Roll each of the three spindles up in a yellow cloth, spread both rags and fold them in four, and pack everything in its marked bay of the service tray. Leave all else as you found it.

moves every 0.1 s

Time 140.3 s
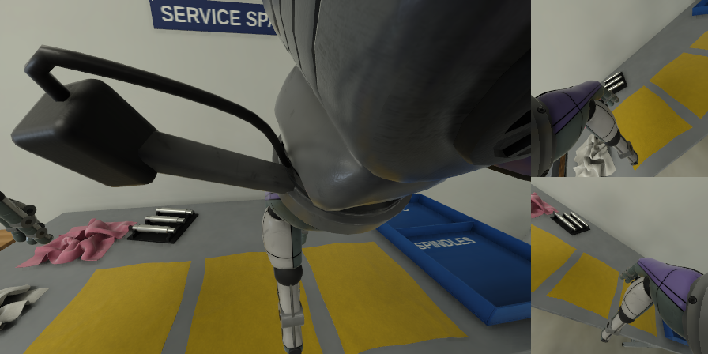C520 R504543288500600500500500600096t515488623i521606624m504606625r487607622e578500278 L417545291500600500500500400096t515512623i521394624m504394625r487393622e372539224 E500520

hold
R505501501500499500500
R514503503500498500500
R525506506500497500500
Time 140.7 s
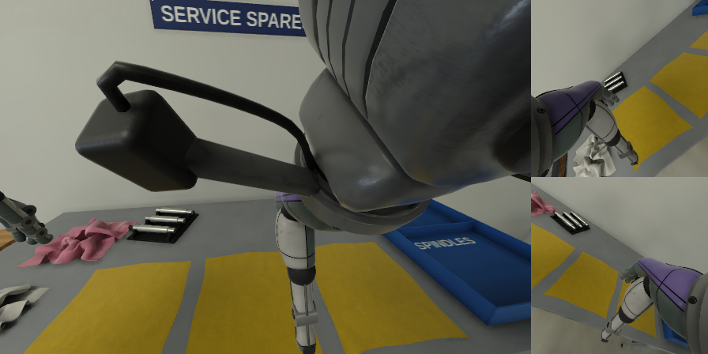C520 R507544289500600500498500600096t515488623i521606624m504606625r487607622e581502278 L418545291500600500500500400096t515512623i521394624m504394625r487393622e372539224 E500520

R535509508500495500500
R540510509500494500500
R541510510500494500500
R542510510500494500500e543529469
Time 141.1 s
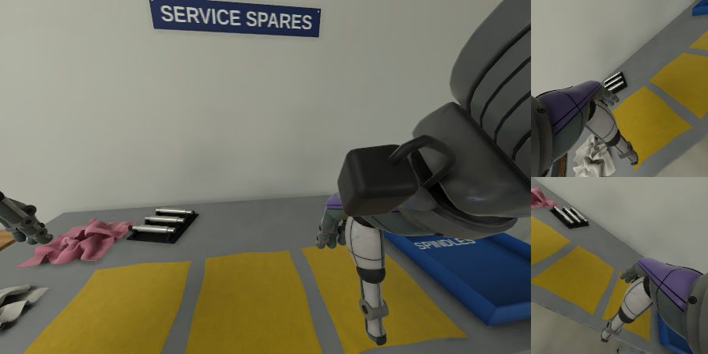C520 R524549293500600500489500599096t515488623i521606624m504606625r487607622e599513271 L417545291500600500500500400096t515512623i521394624m504394625r487393622e372539224 E500520

R542510510500494500500e541527463
R541510509500495500500
R541510509500495499500
R540510509500494499500
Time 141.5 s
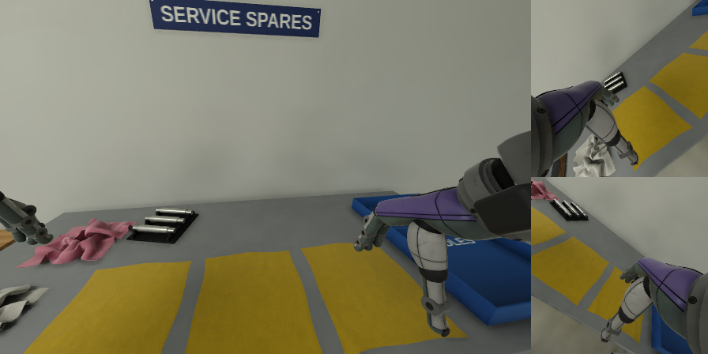C520 R541553297500600500481500598096t515488623i521606624m504606625r487607622e615525255 L417545291500600500500500400096t515512623i521394624m504394625r487393622e372539224 E500520

R541510510500494500500
R542510510500494500500
R542510510500494500500
R541510510500494500500
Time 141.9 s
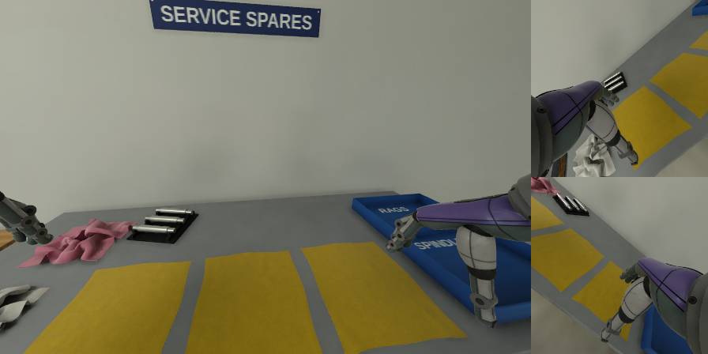C520 R559557301500600500472500596096t515488623i521606624m504606625r487607622e622534238 L417545291500600500500500400096t515512623i521394624m504394625r487393622e372539224 E500520

R541511510500494500500
R536509508501495499500
R527506506501496499500
R516504504
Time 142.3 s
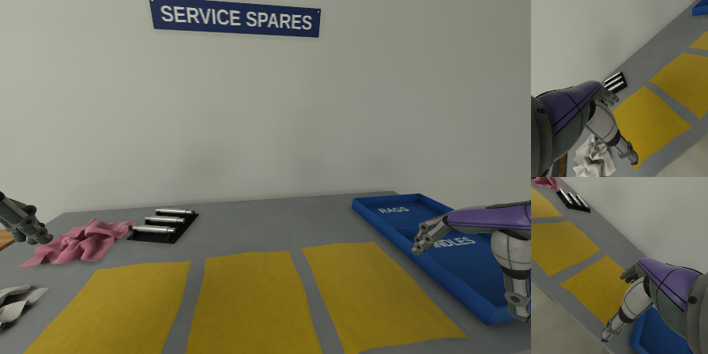C520 R571560304500600500466500594096t515488623i521606624m504606625r487607622e625538227 L417545291500600500500500400096t515512623i521394624m504394625r487393622e372539224 E500520

R507502502
hold
R500500500500500500500
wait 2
E500510
E500535
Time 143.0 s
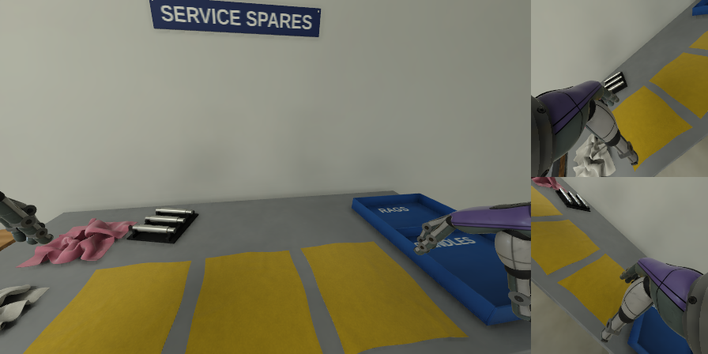C520 R573561305500600500465500594096t515488623i521606624m504606625r487607622e625538226 L417545291500600500500500400096t515512623i521394624m504394625r487393622e372539224 E500520

E500566
E500588
E500589
E500568
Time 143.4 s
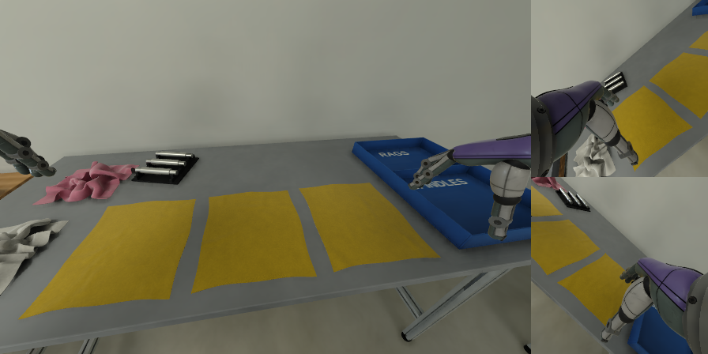C538 R573554306500600500465500594096t515488623i521606624m504606625r487607622e625531227 L418538292500600500500500400096t515512623i521394624m504394625r487393622e372532225 E500538

hold
hold
hold
hold
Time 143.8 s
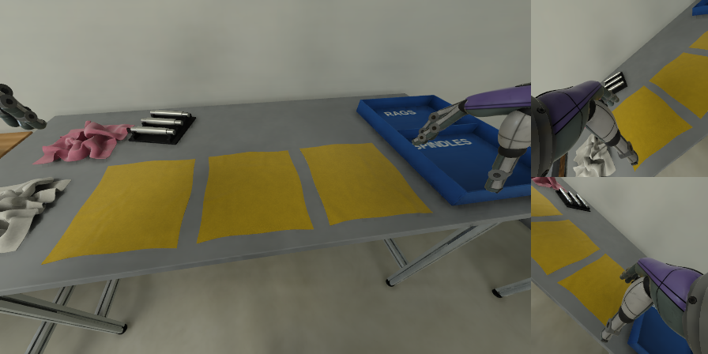C546 R573550307500600500465500594096t515488623i521606624m504606625r487607622e625528229 L418535293500600500500500400096t515512623i521394624m504394625r487393622e372529227 E500546

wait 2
L500501501m500501500r500501500
L499503508501500500500t500494501i500506501m500506500r500506500
L497506517502501500500t500489501i500511501m500512500r500512500
L495511527502502500500t500488501i500512501m500512500r500512500
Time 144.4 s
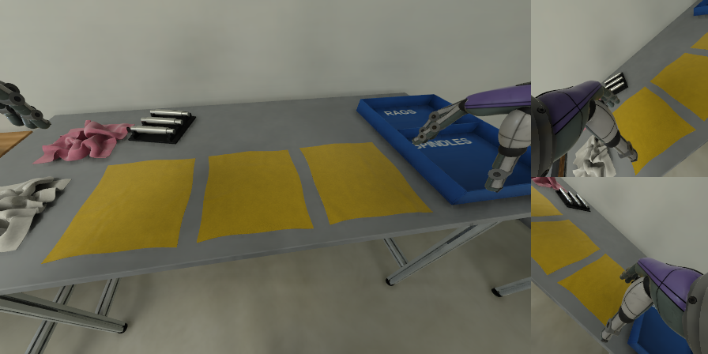C546 R573550307500600500465500594096t515488623i521606624m504606625r487607622e625528229 L417536297500600501500501400090t515506624i521401625m504400625r488400622e372528227 E500546

L493514536503502500500t500487500i500512500m500512500r500512500
L493515540504502500500t500488500i500511500m500512500r500512500
L493515540505502499500t500488500i500511500m500512500r500512500
L493515539505502499500t500489500i500511500m500512500r500511500
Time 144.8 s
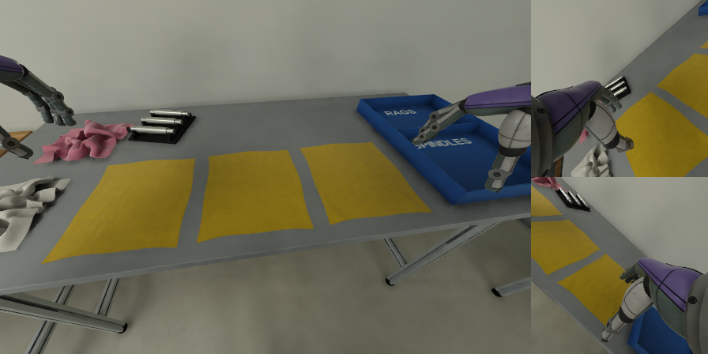C546 R573550307500600500465500594096t515488623i521606624m504606625r487607622e625528229 L414542313501600505497505400060t515491624i521416626m504416625r488415622e373522228 E500546

L492516540505502500500t500489500i500505500m500502500r500505500
L493515540505502500500t500501500i500501500m500501500
L493515541505502499500t500499500i500502500m500502500r500502500
L493515541505503499500t501487498i500510499m500507499
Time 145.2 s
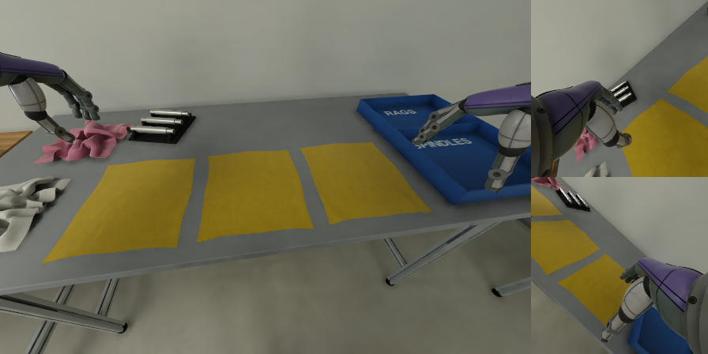C546 R573550307500600500465500594096t515488623i521606624m504606625r487607622e625528229 L411548330501599511494511401049t515485625i521421626m504420625r488421622e376510233 E500546

L493515540505502500500t500499500i500502500m500502500
L493515539505502500500t500502500
L493515540505502499500m500499500
L493515540505502499500
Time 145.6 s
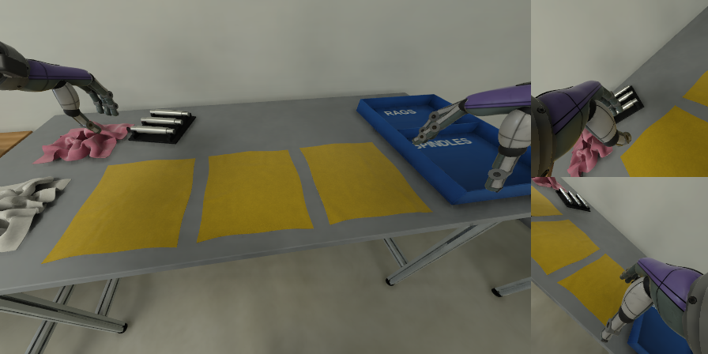C546 R573550307500600500465500594096t515488623i521606624m504606625r487607622e625528229 L408555347502599516490516402044t515483624i521424626m504423625r488423622e381504244 E500546

L493515540505502500500
L493515540504502500500
L493515540504502499500
L493515539505502499500
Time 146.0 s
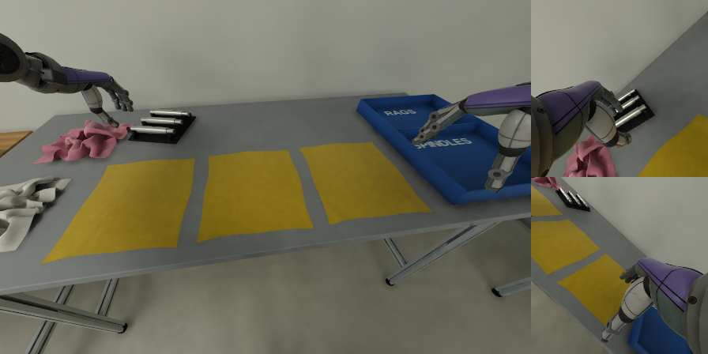C546 R573550307500600500465500594096t515488623i521606624m504606625r487607622e625528229 L405561364503598521487521403045t515484624i521423626m504423625r488423622e386505258 E500546

L494517539505502500500
L496520538
L498523535
L499522528
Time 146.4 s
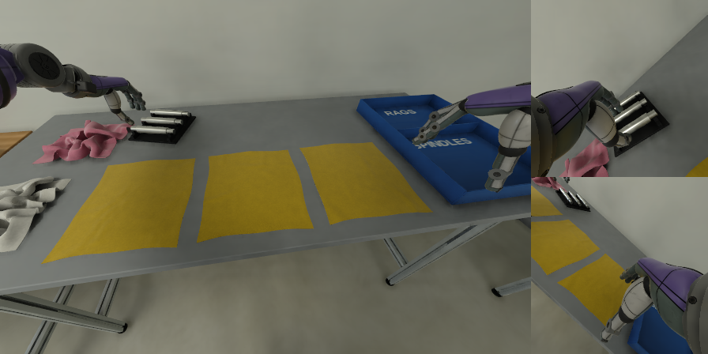C546 R573550307500600500465500594096t515488623i521606624m504606625r487607622e625528229 L403568378504597525485525404045t515484624i521423626m504423625r488423622e393515272 E500546

L499516520
L500507510
hold
L500500500
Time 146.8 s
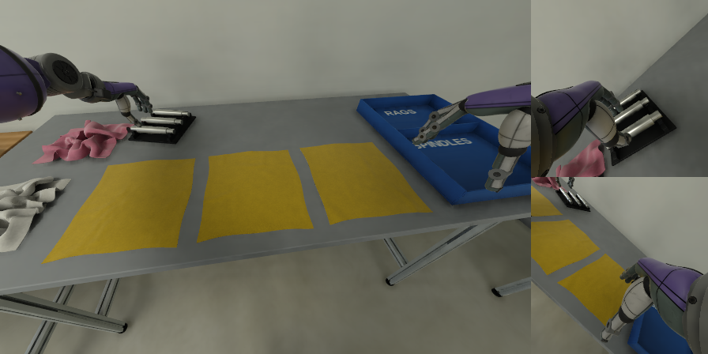C546 R573550307500600500465500594096t515488623i521606624m504606625r487607622e625528229 L403574385504597525485525404045t515484624i521423626m504423625r488423622e396519277 E500546

hold
L500501501
L500505502
L501509502
L501514503
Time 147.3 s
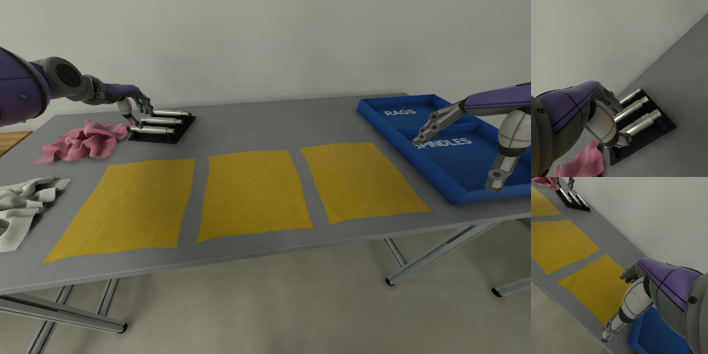C546 R573550307500600500465500594096t515488623i521606624m504606625r487607622e625528229 L403576385504597525485526404045t515484624i521423626m504423625r488423622e397521278 E500546

L502519505
L502522505501499500500
L501520505
L501517504
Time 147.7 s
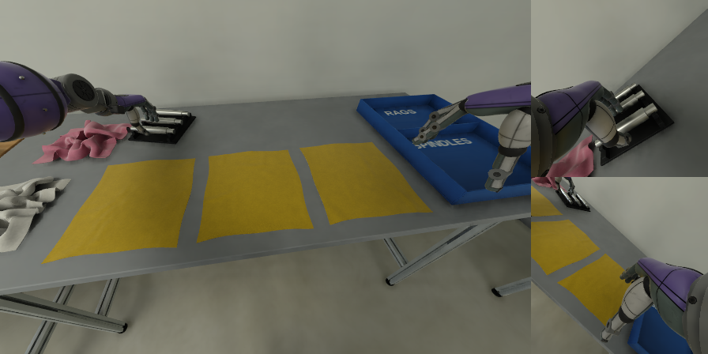C546 R573550307500600500465500594096t515488623i521606624m504606625r487607622e625528229 L404584387504596526486526405045t515484624i521423626m504423625r488423622e399526280 E500546

L501512503
L501506502
hold
hold
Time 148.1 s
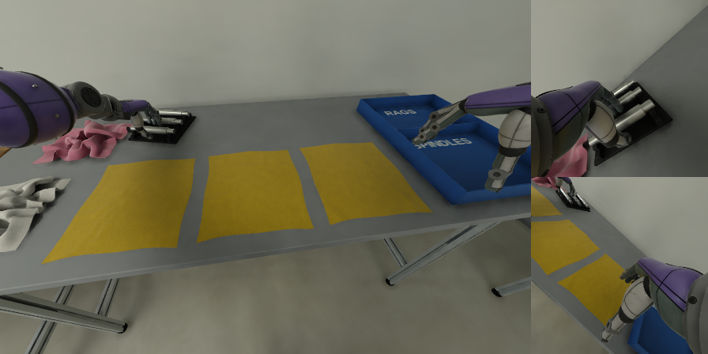C546 R573550307500600500465500594096t515488623i521606624m504606625r487607622e625528229 L404587388504596526486527405045t515484624i521423626m504423625r488423622e400528281 E500546

hold
L500500500499500499500t500494500i500506500m500504500r500505500
hold
Li500506500m500504500r500505500
Lt500496500i500506500m500504500r500505500
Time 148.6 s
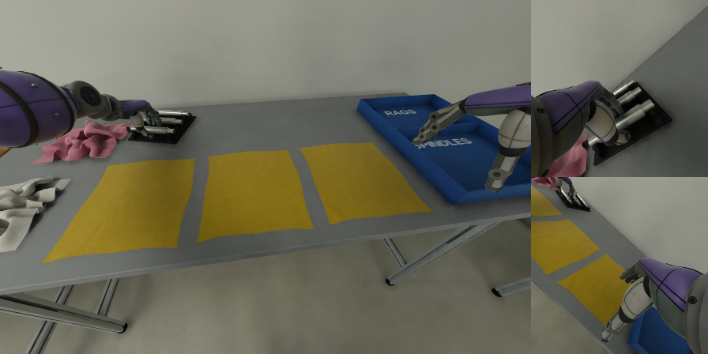C546 R573550307500600500465500594096t515488623i521606624m504606625r487607622e625528229 L404587388504597525486526404036t515479624i521428626m504427625r488427622e400529281 E500546

Lt500496500i500506500m500504500r500505500
Li500506500m500504500r500505500
Lt500496500i500506500m500504500r500505500
Lt500496500i500506500m500504501r500505500
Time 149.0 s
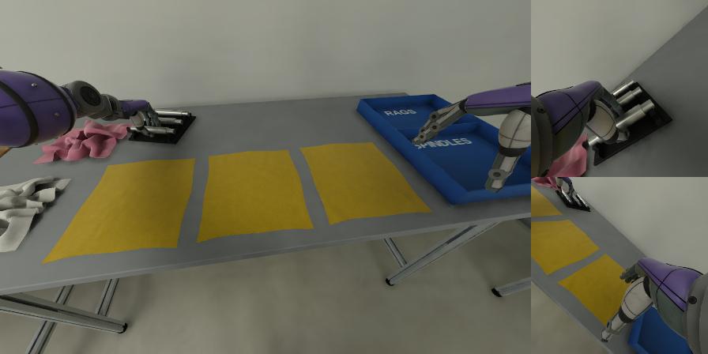C546 R573550307500600500465500594096t515488623i521606624m504606625r487607622e625528229 L404587388504597525486526404026t515475624i521435626m504432625r488433622e400529281 E500546

Lt500496500i500501499m500504500r500505500
Lt500501500m500505500r500505500
Lm500505500r500503500
Lt500497500i500502500m500500499r500501500
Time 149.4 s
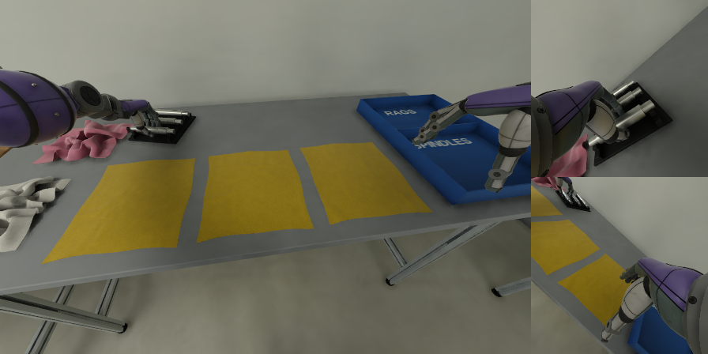C546 R573550307500600500465500594096t515488623i521606624m504606625r487607622e625528229 L404587388504597526486526404024t515475625i521436625m504437626r487438622e400529281 E500546

L500499499t501483496i500508498m500502498r500503499
L499496499t502470490i499515495m500506497r500504498
L499492500t504464484i499521492m500510496r501506498
L500485499t503466485r501507498
